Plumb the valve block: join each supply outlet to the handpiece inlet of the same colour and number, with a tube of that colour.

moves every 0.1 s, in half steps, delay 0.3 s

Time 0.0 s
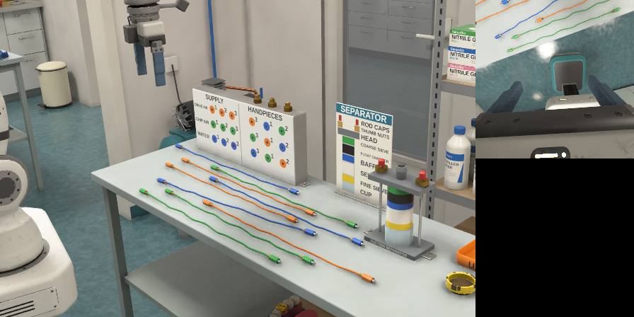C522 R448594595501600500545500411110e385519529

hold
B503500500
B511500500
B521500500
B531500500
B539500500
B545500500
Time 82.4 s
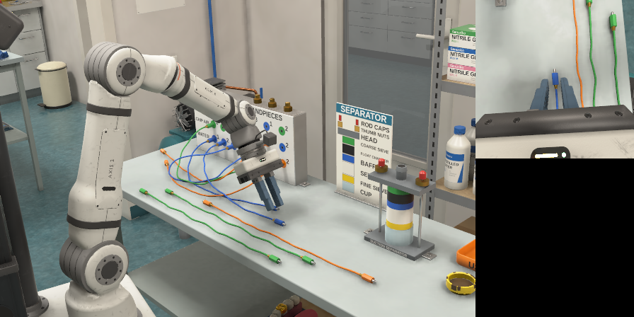C522 R514676593534587463426500433020e436579560

R509526491
R509534491
R504530495
R501526498
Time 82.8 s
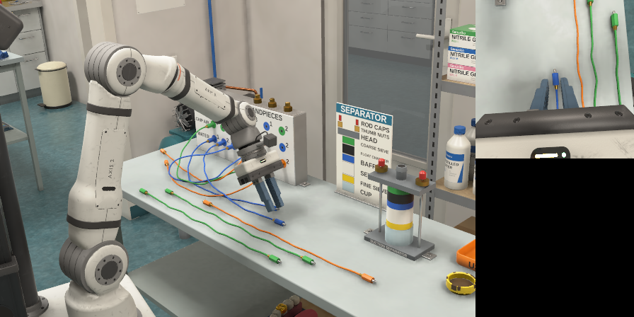C522 R514677593534587464427500432020e436579560

R500522500
R500514500
hold
hold
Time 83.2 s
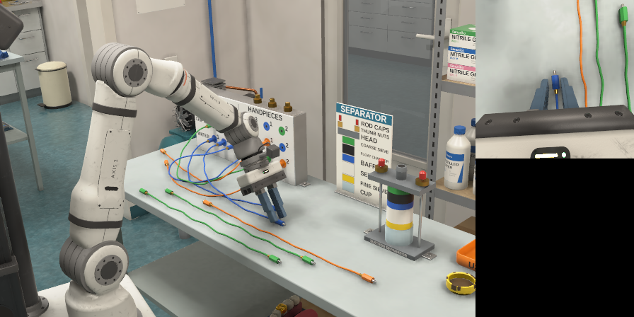C522 R515684592534587464427500432020e439580562

R500498500500498500481
hold
R500500500500500500500
hold
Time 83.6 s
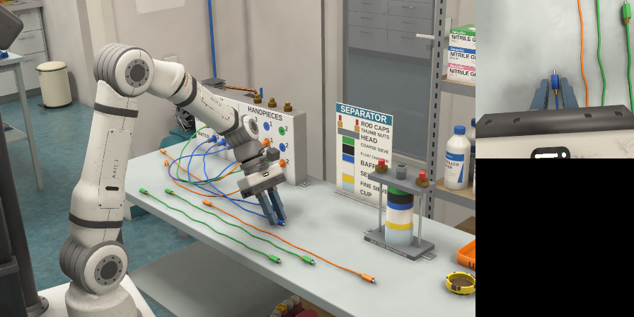C522 R515685592534587464427500432020e439580563

hold
hold
R500482500500492500500
R501460503500484500500
R499434511500470500500
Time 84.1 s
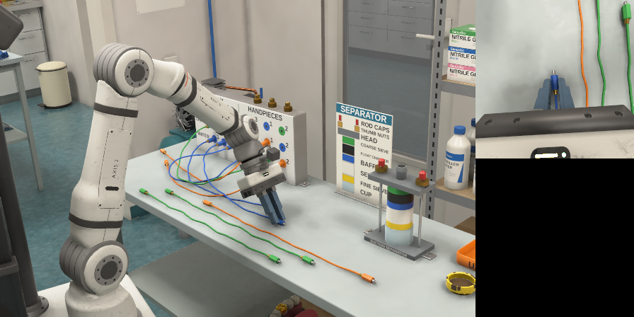C522 R515685592534587464427500432012e439580563

R498422523500460500500
R495432547500450500500
R492452567500444500500
R491468582500442500500
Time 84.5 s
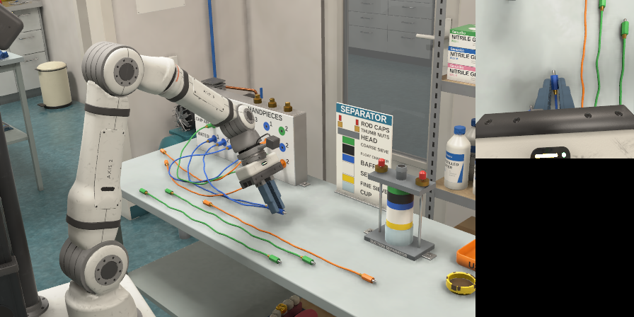C522 R515676593539587469438500422012e435579559

R489470586501440498500
R487470585501440498500
R487472585500442500500
R487474585500442500500
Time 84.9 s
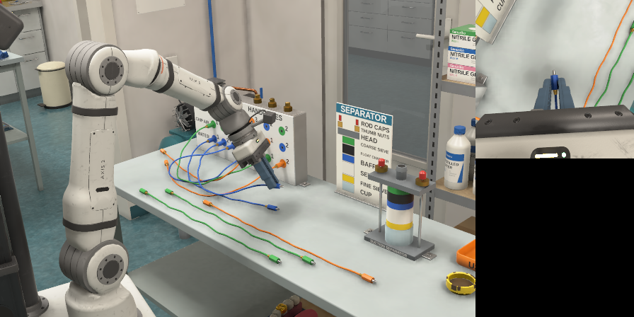C522 R513666607548586486472500404012e428577554

R487472585502442501500
R487472585502440501500
R489476582502442501500
R498494572501444498500
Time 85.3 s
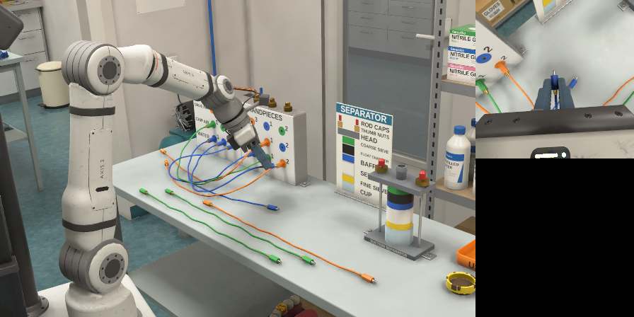C522 R511660624551586506513499401012e426576554

R508510557501448498500
R515520538500458500500
R515520520500472500500
R507510508500486500500
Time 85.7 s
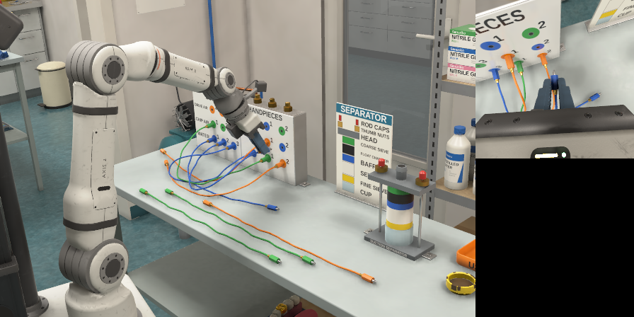C522 R509657640544586526551500414012e428577556

hold
hold
R500500500
R504500502
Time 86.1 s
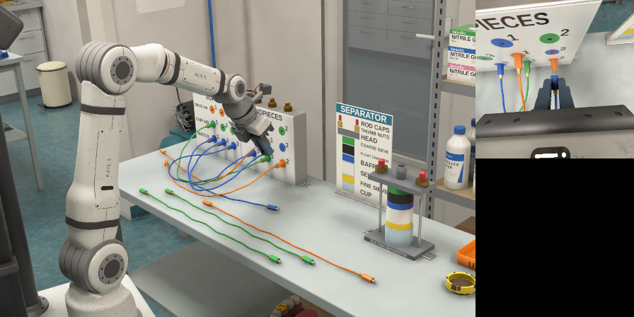C522 R512660644539586533565500424012e432578559

R514500511
R525500521
R528502525
R525500521503500499500
R522500519
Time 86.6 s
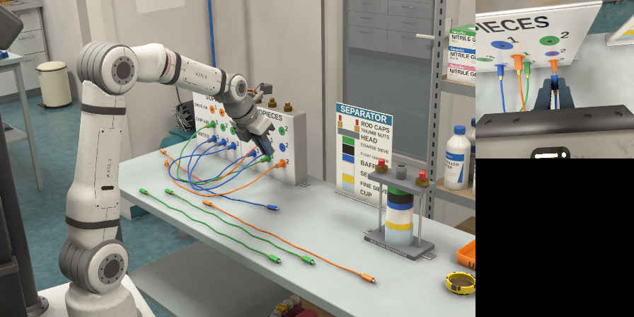C522 R513660645539586533565500424012e433578560

R522500519504500497500
R523500520503500495500
R529502523
R529502523505500494500
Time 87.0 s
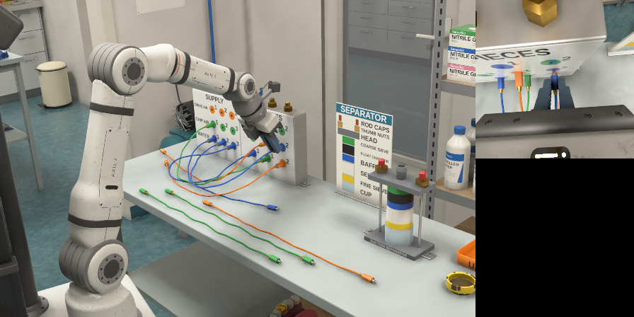C522 R518660649539586534565500424012e437580565

hold
hold
hold
R516500512504500495500
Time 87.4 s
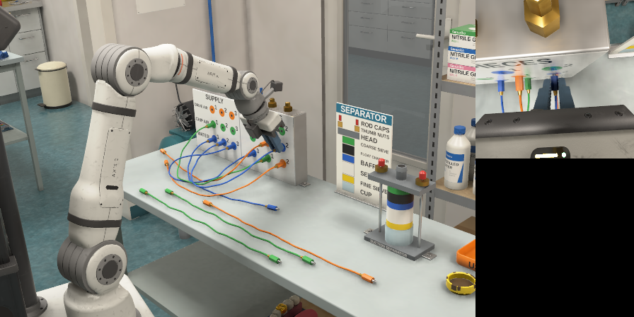C522 R519660650538586533565500424012e439581567

R510500507502500496500
R504500502501500498500
R498498499500500500510
R498498499500500500508
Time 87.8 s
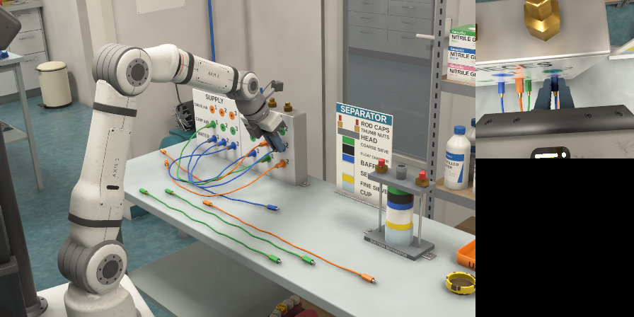C522 R519660651539586533565500424011e439581567

hold
hold
R497500496
R489504490
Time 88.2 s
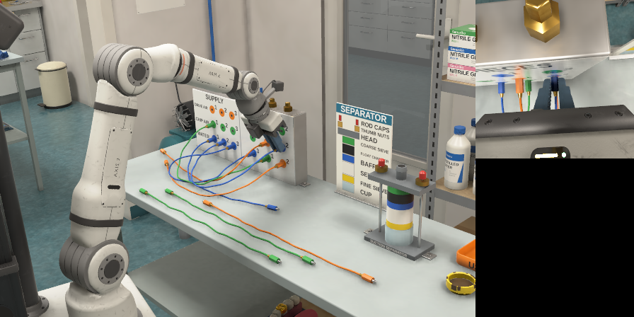C522 R520660651538586533565500424016e438581566

R480506481
R475508479
R477508480499500502500
R485506486
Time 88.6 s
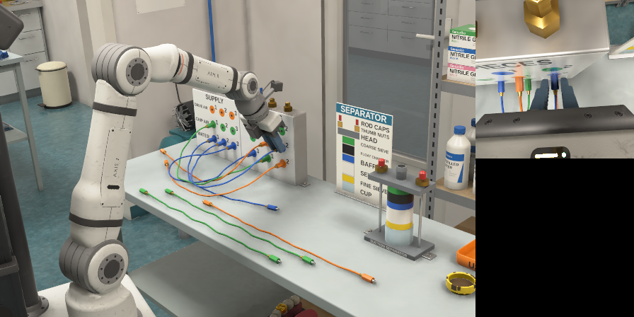C522 R519661650539586533565500424019e437581565

hold
hold
hold
R500498500500500500488
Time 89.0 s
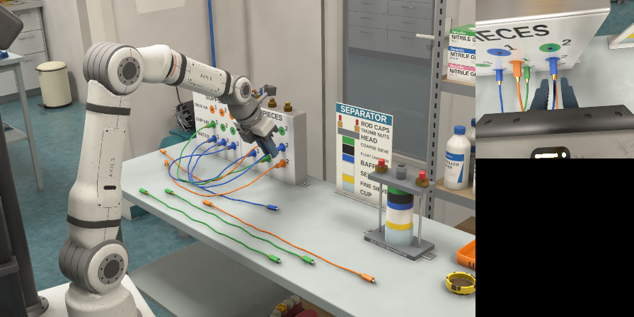C522 R514662646538586533565500424019e434579562

hold
hold
R500500500
hold
hold
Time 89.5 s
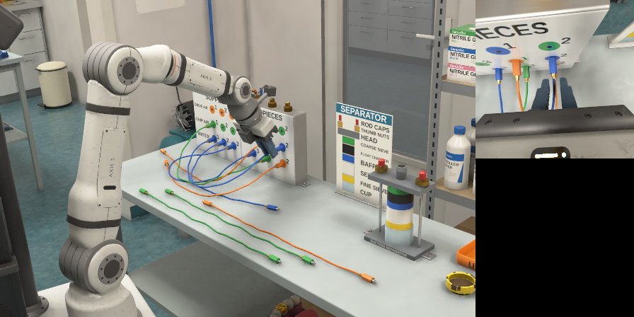C522 R514662646538586533565500424012e434579562

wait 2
R505500504
R511500510501500498500
R514500511
R515500514
R519500516
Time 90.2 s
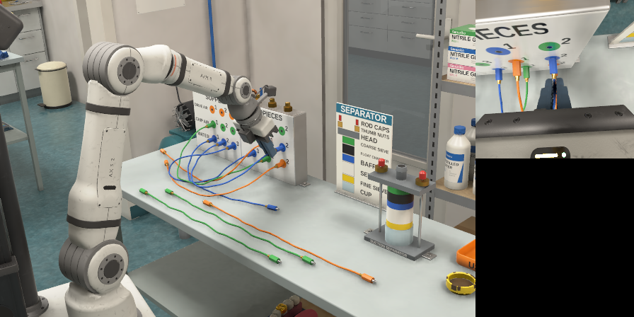C522 R514662646538586533565500424006e435579562

R521500517504500497500
R525498521
R528498525505500494500
R533498527
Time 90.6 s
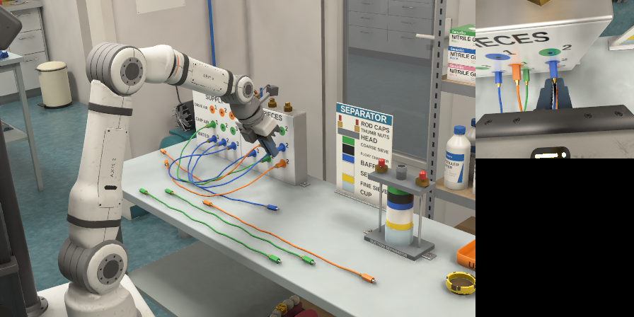C522 R516662647538587532565500424007e436580564

R536500531506500492500
hold
R508508506499500502500
hold
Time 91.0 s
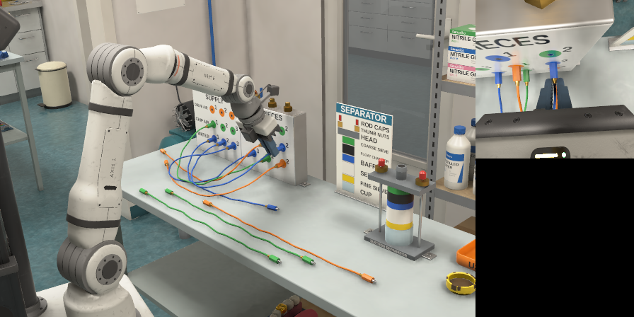C522 R516662648537587532565500424007e437580565

R508508506
hold
hold
R506506505
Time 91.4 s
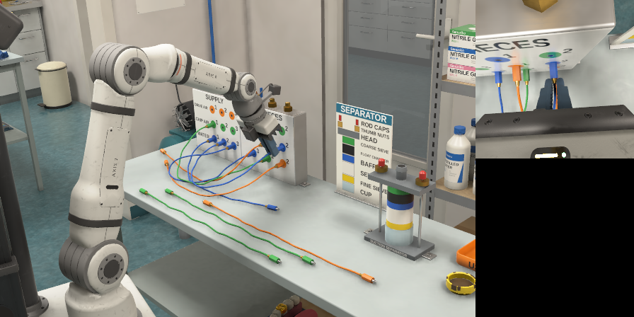C522 R516662648535589530565500424007e437580565

hold
R505504503
R504504502
R502502501
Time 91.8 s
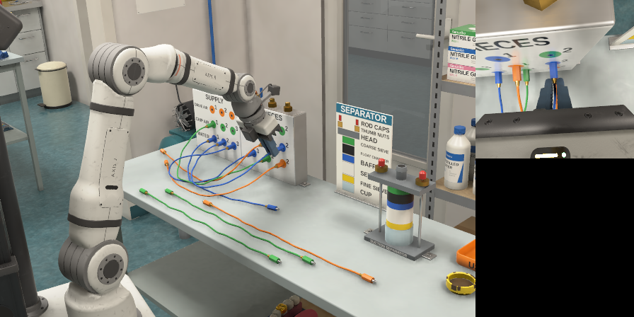C522 R516662648536588531565500424007e437580565

R500502500
R498502499501500498500
R495502496504500495500
hold
R495500496
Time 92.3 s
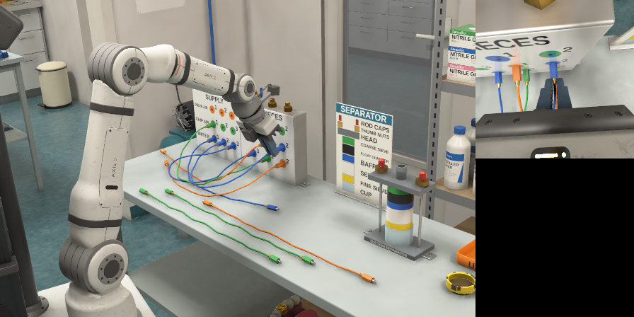C522 R516662648536588531565500424007e436580564

hold
hold
R496498498500500500513
hold
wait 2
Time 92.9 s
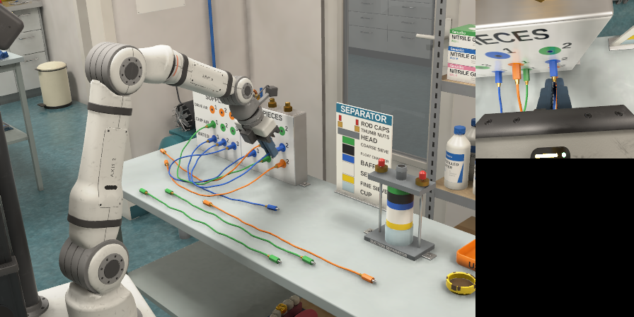C522 R515663647538586533565500424006e435580563

hold
hold
hold
hold
hold
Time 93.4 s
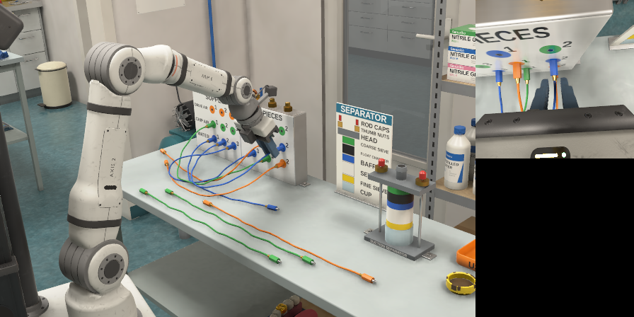C522 R515662647538586533565500424019e435579563

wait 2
R493484492500508500500
R483468480500516500500
R475456465500530500500
R474458454500544500500
R483482447500554500500
R494512444498558499500
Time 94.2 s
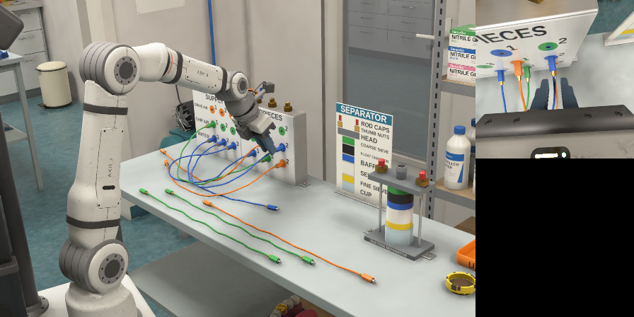C522 R513658644541586530559500420019e433579561

R501532443498560499500
R503536444500560500500
R502534441500560500500
R502536441500560500500
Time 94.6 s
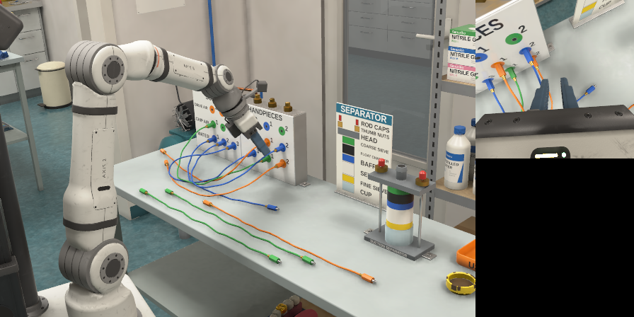C522 R510657634549586513526500403019e428577556

R501536443500560500500
R500536445500560500500
R500544453500558500500
R499552466500552500500
